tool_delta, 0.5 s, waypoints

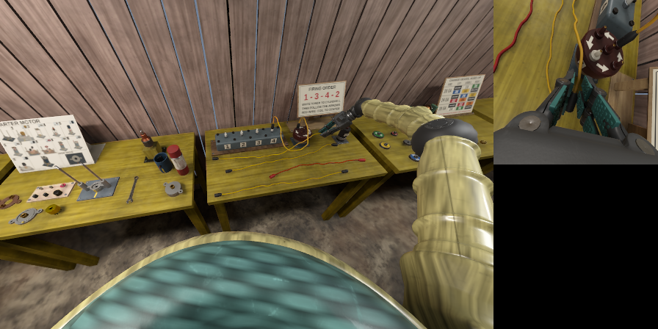R 471 647 795, -59 80 7, -18 -21 96, 16. Base. Camera 1548, 0 77 64, 100 0 0

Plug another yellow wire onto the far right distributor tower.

R547529461469552531484 B500500500
